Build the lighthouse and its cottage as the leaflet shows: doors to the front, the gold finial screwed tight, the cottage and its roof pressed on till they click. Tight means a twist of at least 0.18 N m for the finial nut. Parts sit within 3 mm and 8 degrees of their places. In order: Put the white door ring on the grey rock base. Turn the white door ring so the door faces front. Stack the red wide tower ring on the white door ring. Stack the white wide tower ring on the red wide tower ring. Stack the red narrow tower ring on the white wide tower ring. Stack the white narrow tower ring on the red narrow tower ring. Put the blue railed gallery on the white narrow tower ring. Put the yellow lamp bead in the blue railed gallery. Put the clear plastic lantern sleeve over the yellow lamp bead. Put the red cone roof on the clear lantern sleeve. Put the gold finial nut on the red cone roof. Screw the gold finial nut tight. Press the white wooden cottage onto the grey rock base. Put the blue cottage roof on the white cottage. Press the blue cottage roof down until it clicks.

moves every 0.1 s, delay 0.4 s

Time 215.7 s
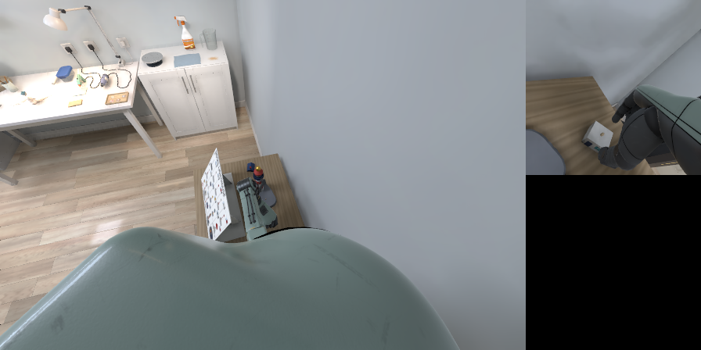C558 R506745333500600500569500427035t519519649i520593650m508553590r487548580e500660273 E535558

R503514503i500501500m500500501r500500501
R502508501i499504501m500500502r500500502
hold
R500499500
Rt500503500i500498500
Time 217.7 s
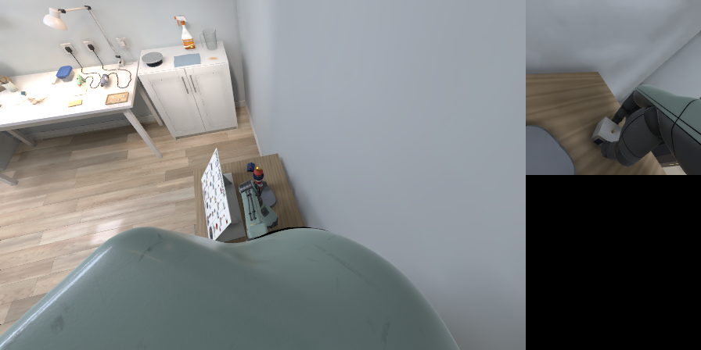C558 R507752334500600500569500427018t520530648i520582650m508552584r487548574e499658278 E535558

R500489501
R502480502500497499500m500501497r500501497
R505479505501488499500
R508482509502479499500
R508486513502474498500m500501499r500502499
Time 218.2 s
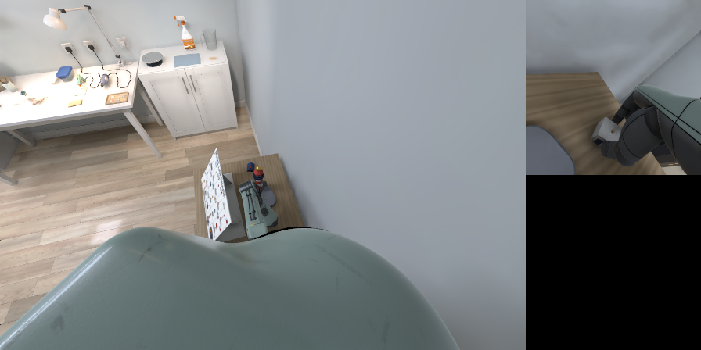C558 R507750334500600500569500427018t520530648i520582650m508552578r487549570e499659277 E535558

R506490517501472499500
R504494519500471499500
R503497520500471500500
R500498520500471500500
R499498519500471500500
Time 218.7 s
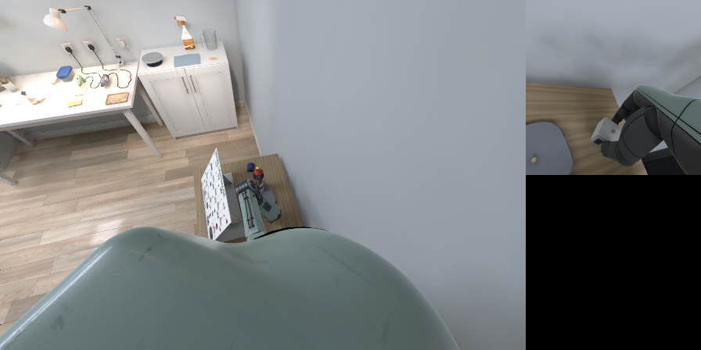C558 R511741341501600502591500459019t520530648i520582650m508554576r487551568e500662268 E535558

R498499518499471500500
R497500517499472500500
R496501515500474500500
R497502513501478500500
R497502510501484500500
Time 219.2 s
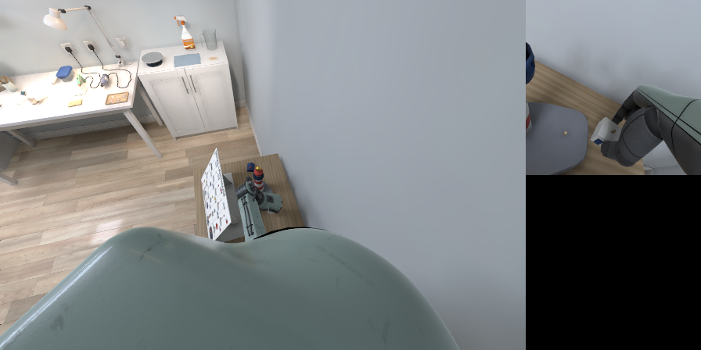C558 R511740351499600500599501514019t520530648i520582650m508554576r487552568e502663262 E535558

R498502506501489500500
R499502503501494500500
hold
hold
hold
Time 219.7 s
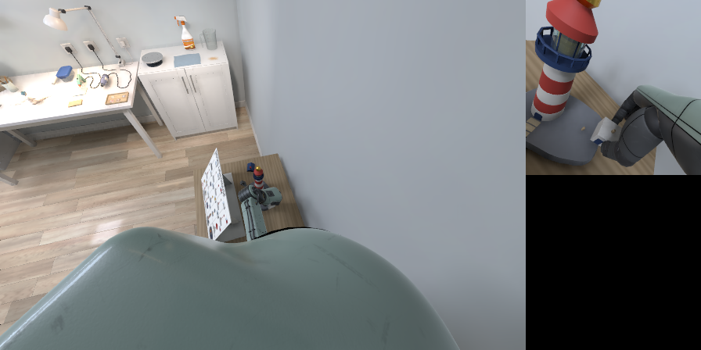C558 R510741358500600499588501548019t520530648i520582650m508554576r487552568e503664258 E535558

R496500507
R491501514
R489502518500499500500
R490502518
R493503512501500500500
R496505506501500500500
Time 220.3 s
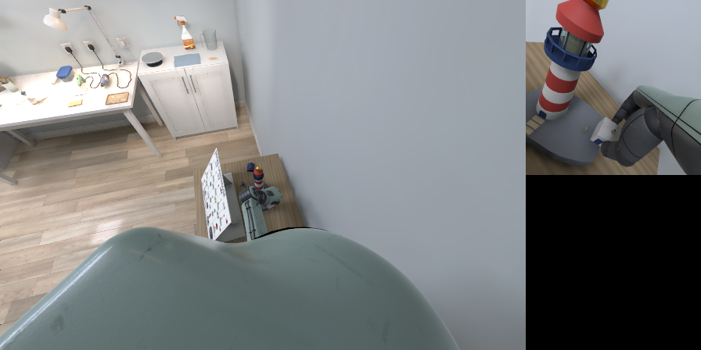C558 R508741360500600500587500550019t520530648i520582650m508554576r487552568e502663261 E535558

R498506503
R500506501
R500506500
R500506500
R500505500
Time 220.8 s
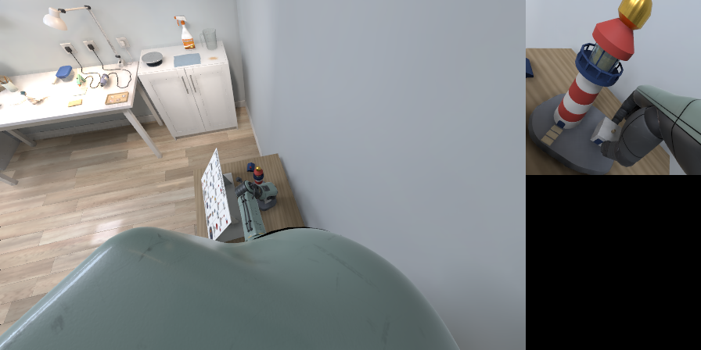C558 R504743367500600500586500550019t520530648i520582650m508554576r487552568e500662268 E535558

R500504500
R500504499
R500506499
R500507500
R500509500
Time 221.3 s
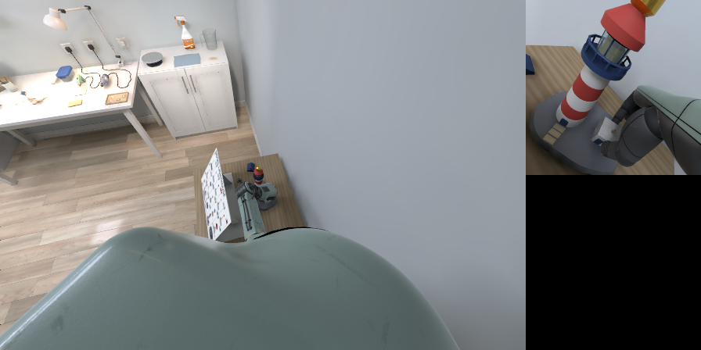C558 R504746367500600500586500551019t520530648i520582650m508554576r487552568e500661269 E535558

R500510499
R500511499
R500511500
hold
hold
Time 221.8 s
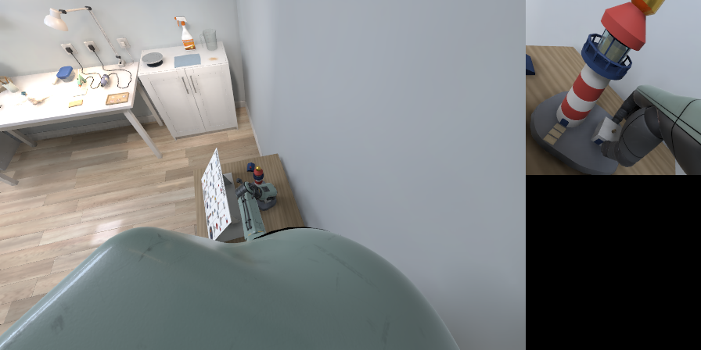C558 R504747368500600501586500550019t519530648i520582650m508554576r487552568e500661270 E535558

R500508499
R500505499
R500503500
R500500499
R500498499
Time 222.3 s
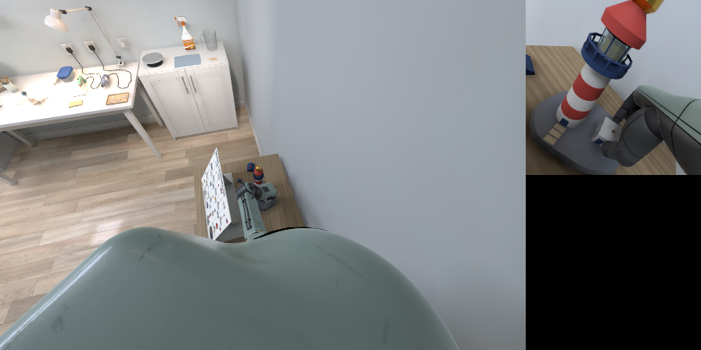C558 R504747368500600501586500550019t519530648i520582650m508554576r487552568e500661270 E535558

R500496500
hold
hold
R500499499
hold
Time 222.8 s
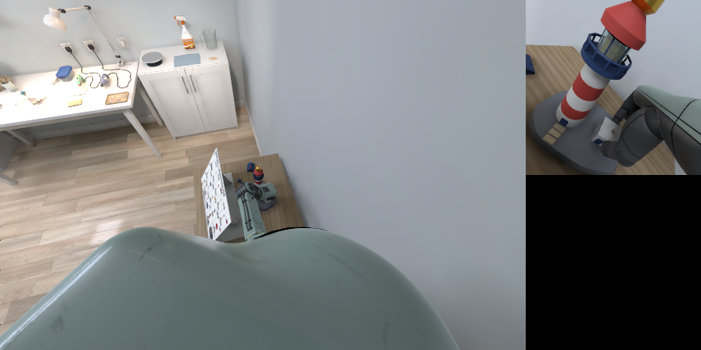C558 R504746367500600500586500551019t520530648i520582650m508554576r487552568e500661268 E535558

hold
hold
R500500500
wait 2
Rt503539485
Rt503537487i507462485
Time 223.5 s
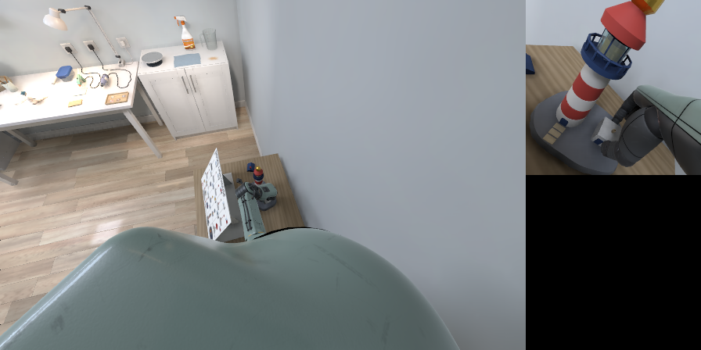C558 R504747367500600500586500551019t520530648i520582650m508554576r487552568e500661268 E535558

Rt501519495i503481495
Rt501500500i500499500
Rt500499500i500501500
hold
Rt500500499i500500499
Rt500499500i500501500
Rt501497500i500503500
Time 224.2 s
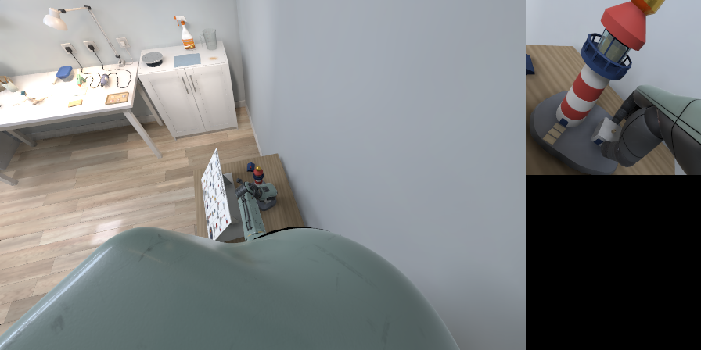C558 R504747367500600500586500550022t519528648i520584650m508554576r487552568e500661269 E535558

Rt501496500i500503500
Rt500497500m500500501r500499501
Rt500499500m500499506r500498506
Ri500499500m500498509r500497508
Rt500501500i500499500m500498509r500498508
Rt500499500i500502500m500500507r500499506
R501491498t500498500i500503500m500500503r500500504
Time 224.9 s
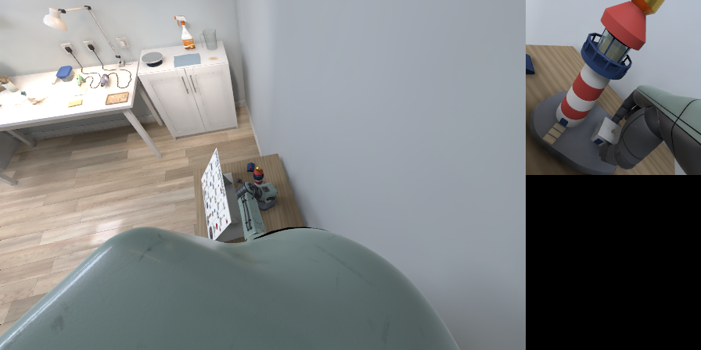C558 R504747367500600500586500551028t520524648i520588650m508554578r487550569e500661269 E535558

R502479496t500499500i500502500m500500503
R506470501500495500500t500496500i500504500m500500502
R511465510500488500500t500493500i500507500
R514465520500482500500t500490500i500510500
R516469527500478500500t500490500i500510500
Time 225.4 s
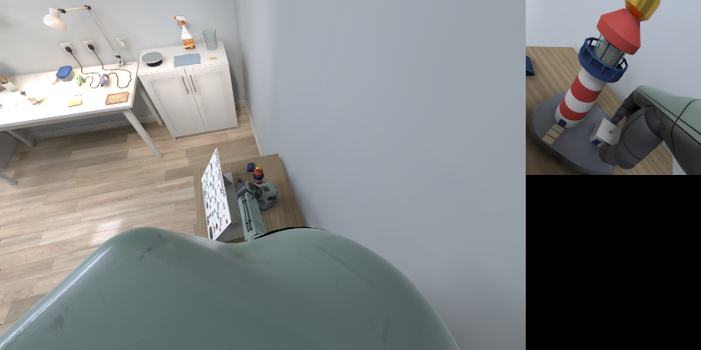C558 R505742366500600500586500551029t520523648i520589650m508552588r487548579e501662266 E535558

R516471532500476500500
R513472534500475500500
R510473534500474499500
R505472538500473498500
R499471541499473498500
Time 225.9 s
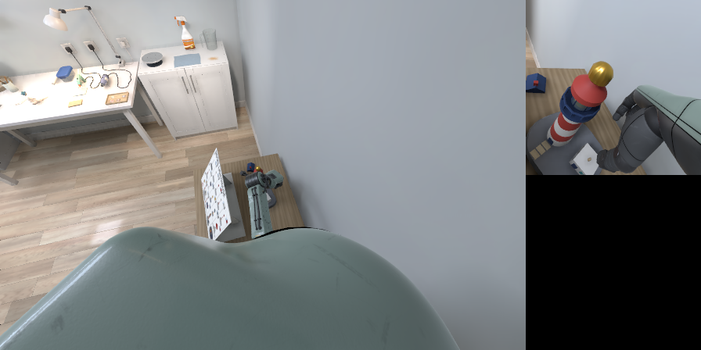C558 R512724378500600500563500577046t520511648i520601650m508552589r487549579e504662266 E535558

R492474541499474497500
R485477540500477497500
R476481538500486496500
R468484536500495495500
R461487534500499495500
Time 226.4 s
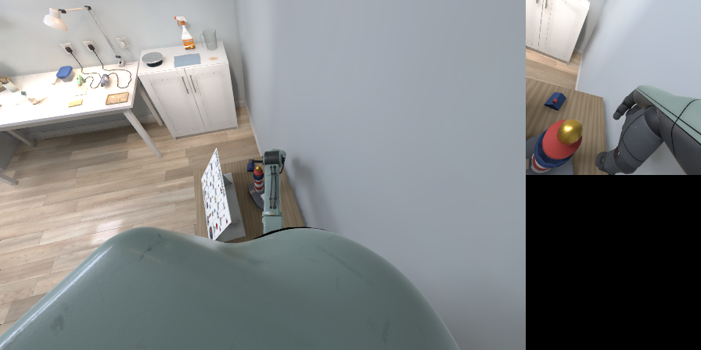C558 R514709399504600499517501599048t520510648i520602650m508552589r487549579e508656284 E535558

R459489532501499494500
R462491527501500493500
R467493521500501493500
R474495515500501495500
R482497509501501496500
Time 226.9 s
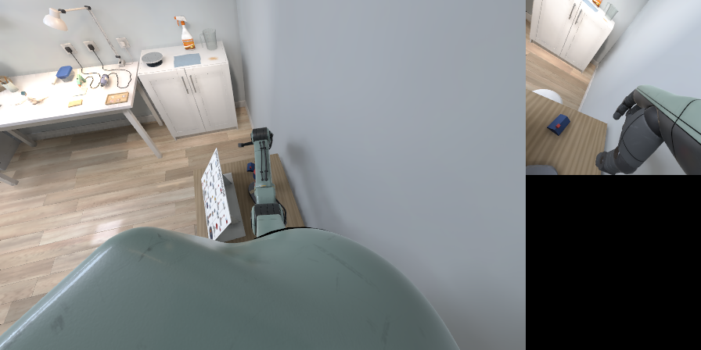C558 R497700419513599499503501600048t520510648i520602650m508552589r487549579e501644304 E535558

R491499504
hold
hold
hold
hold
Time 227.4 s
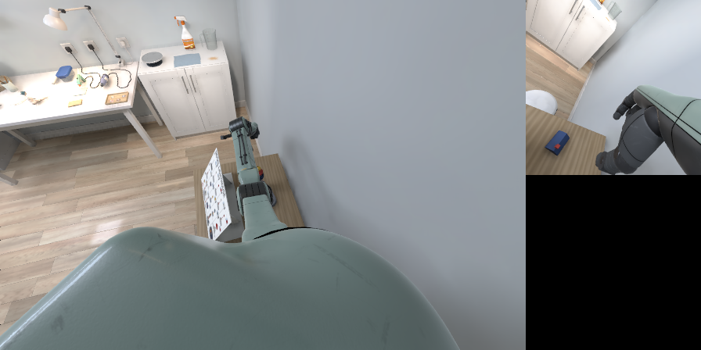C558 R485698427523597498505500600048t520510648i520602650m508552589r487549579e492635313 E535558

hold
R500503500e500503500
R500508500e500508500
R500514500e500514500
R500519500e500518500
R500523500e500519500
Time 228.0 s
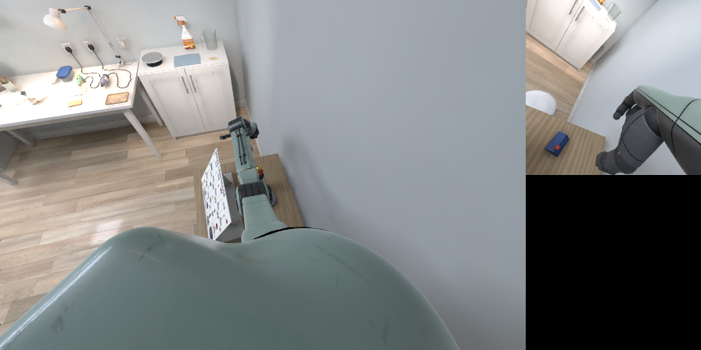C558 R485698427522597499505500600048t520510648i520602650m508552589r487549579e492636313 E535558

R500523500e500519501
R500521500e500519500
R500518500e500519500
R500518500e500519500
R500520500e500520500
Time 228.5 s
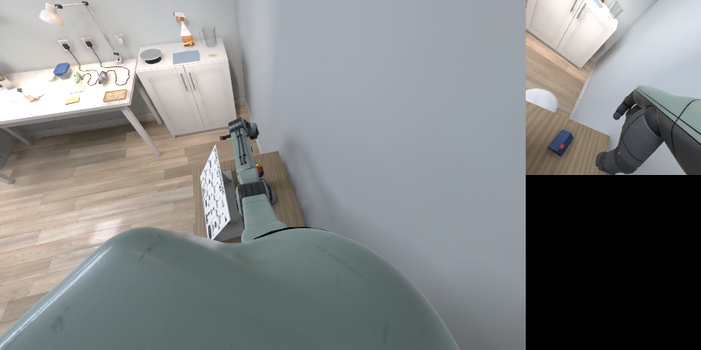C558 R485700427522597499505500600048t520510648i520602650m508552589r487549579e492636313 E535558

R500521499e500521500
R501519499e500520500
R500517500e500519500
R500518500e500519500
R500519500e500519500
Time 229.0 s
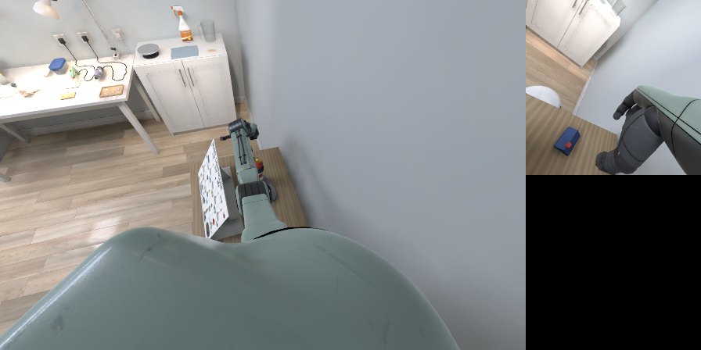C558 R485700427522597499505500600048t520510648i520602650m508552589r487549579e492636313 E535558

R500519500e500519500
R500519500e500519500
R500519500e500519500
R500519500e500519500
R500518500e500520500
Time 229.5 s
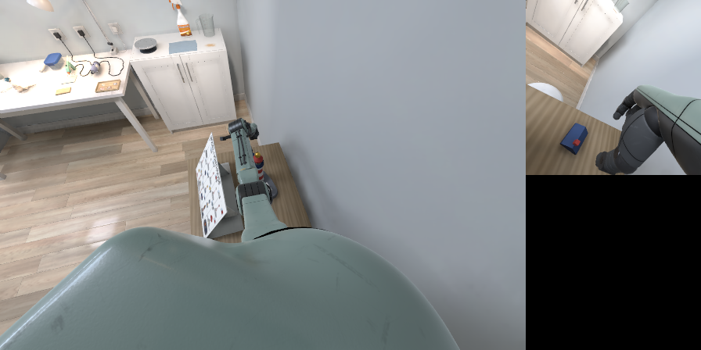C558 R485700427522597499505500600048t520510648i520602650m508552589r487549579e492636313 E535558

R500516500e500521500
R501511499e500519499
R501505500e500510500
R500501500
hold
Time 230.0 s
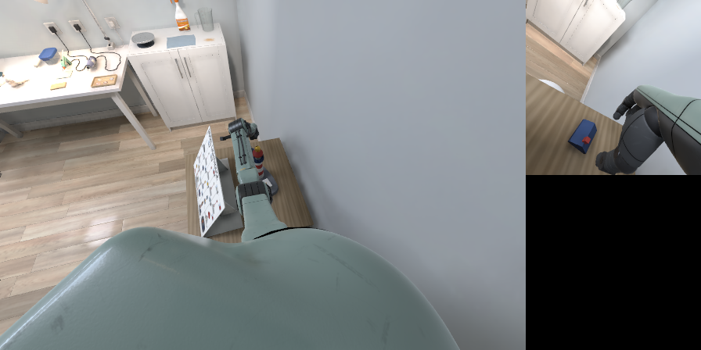C558 R485699427522597499505500600048t520510648i520602650m508552589r487549579e492636313 E535558

hold
hold
R497509500t500502500i500498500
R494517500
R493519500i500498500
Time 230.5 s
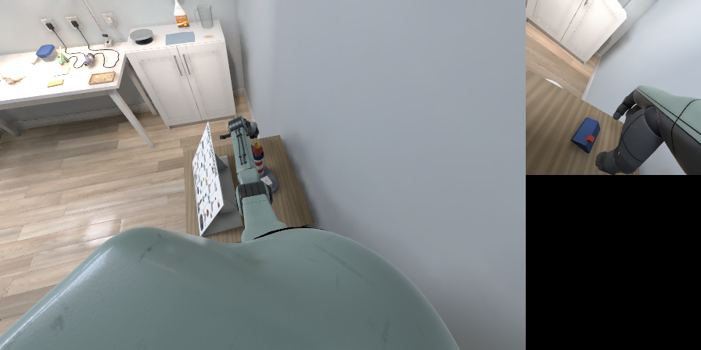C558 R485698427522597499505500600048t520510648i520602650m508552589r487549579e492635313 E535558

R493519501
R494518501
R495515500
R497509499500500500500
hold
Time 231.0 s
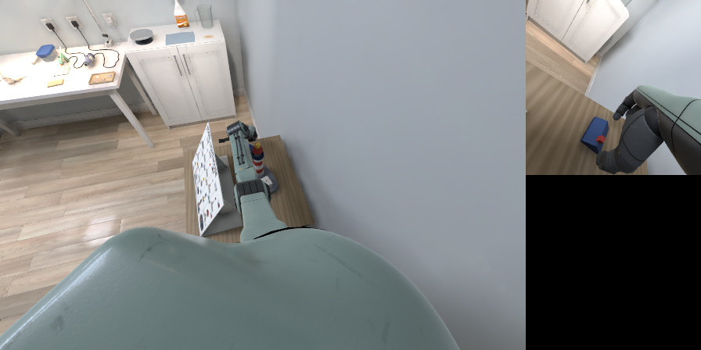C558 R482706427522597498505500600045t520512648i520600650m508552589r487549579e490633315 E535558

hold
Rt500503500i500498500
Rt500506500i500494500
hold
Rt500505500i500495500
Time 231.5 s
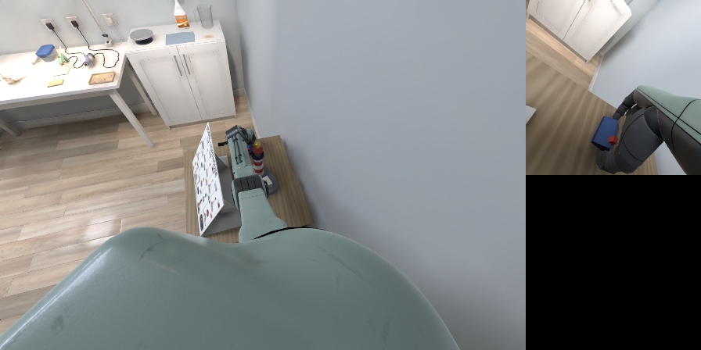C558 R480710427523597498505500600045t520512648i520600650m508552589r487549579e489631317 E535558

Rt500504500i500495500
Rt500504500
Rt500499500i500499500
Rt500505500i500495500m500500499r500500499
Rt500511499i501489499m500500496r500500496
Rt501515498i502486498
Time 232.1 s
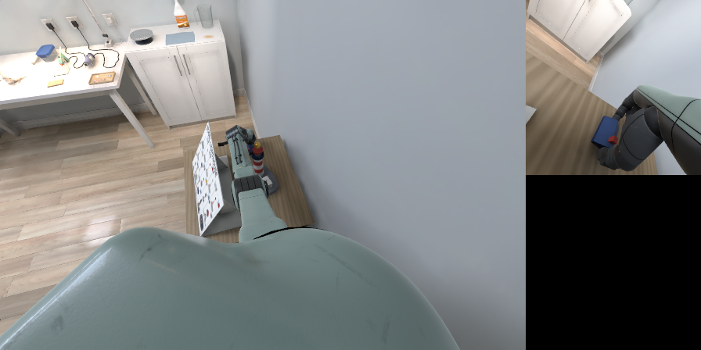C558 R480710427523597498505500600036t520518648i520593650m508552589r487549579e489631316 E535558

Rm500500496r500500496
Rt501516498i502484498m500500496r500500497
Rm500500496r500500497
Rm500500496r500500497
Rm500500496r500501497
R501498500
R503489500m500500497r500501497
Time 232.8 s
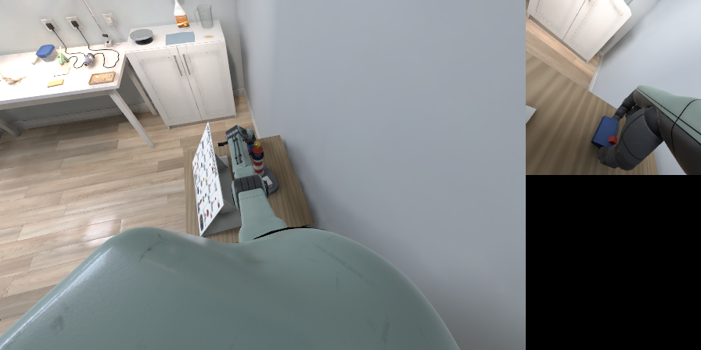C558 R480710427523597499505500600033t520520648i520592650m508552583r487549574e489631316 E535558

R507477500
R514466502500503499500m500501498r500501498
R522459505500507498500
R529459507499512497500m500502498r499502499
R533464505499515497500
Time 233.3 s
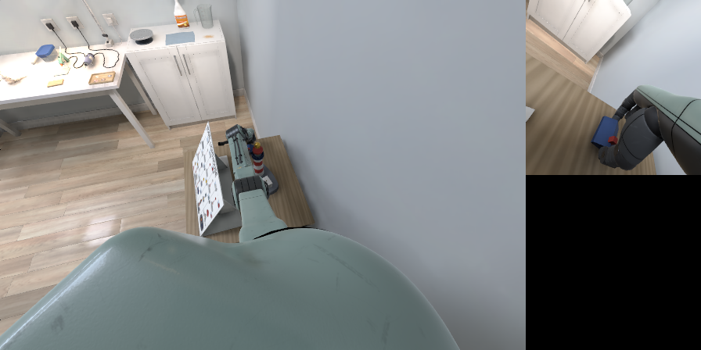C558 R481706427523597499505500600033t520520648i520591650m508552578r487550570e491634314 E535558

R529475496500508500500
R524485486500499503500
R522490481500495505500
R522490479501493506500
R524492472500491508500
